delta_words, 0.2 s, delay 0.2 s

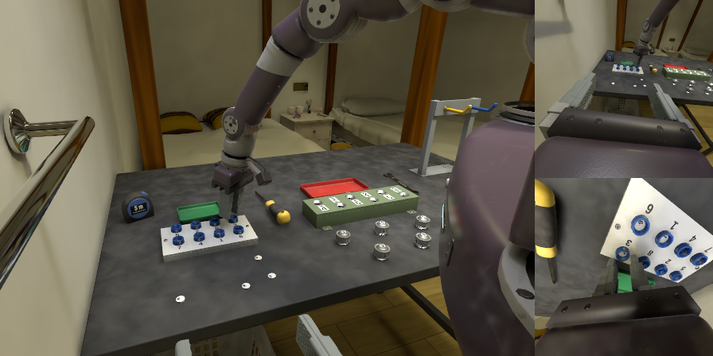R -89 369 695, -16 98 11, -54 0 -84, 25. L -13 233 194, -34 7 94, 94 8 34, 94. Camera 411, 0 38 92, 100 0 0

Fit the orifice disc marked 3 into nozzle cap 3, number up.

R right 9 up 74 near 6 tipaway 3 tipleft 4 open 29 L right 0 tipaway 0
